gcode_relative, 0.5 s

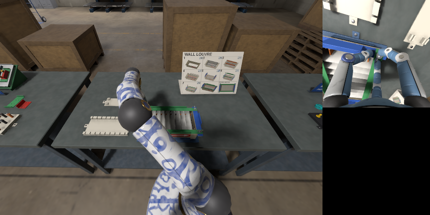R 543 296 943, 0 1 -100, 96 -28 0, 21, tips 0 -18 147, 16 5 146, -16 13 148. Base. Head 0 49. Camera 18 151 1544, 66 0 -75, 0 -100 0

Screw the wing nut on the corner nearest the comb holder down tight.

G91 G1 X2.7 Y3.5 Z0.3 A0.0 B0.1 C-30.0 S6.8
M100 (index) 0.6 2.4 -0.1
M100 (middle) 2.3 -2.4 -1.7
